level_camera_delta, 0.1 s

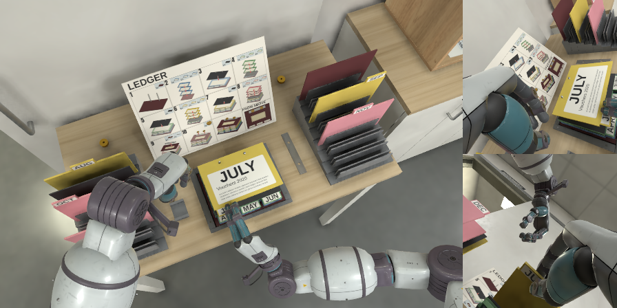R -4 1008 240, -42 -4 91, -27 -95 -16, 0, tips 23 48 153, 26 69 154, 7 64 152. L -139 857 262, -1 100 0, -38 0 -93, 13, tips 21 -42 153, 33 -75 155, 9 -75 155. Base. Camera 1114, -1 93 38, 100 1 0

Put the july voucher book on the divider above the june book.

R500507500500500500500t504530487i503481492m500491495 L500500500500500500499t500500500i500500500m499501500 B500500500
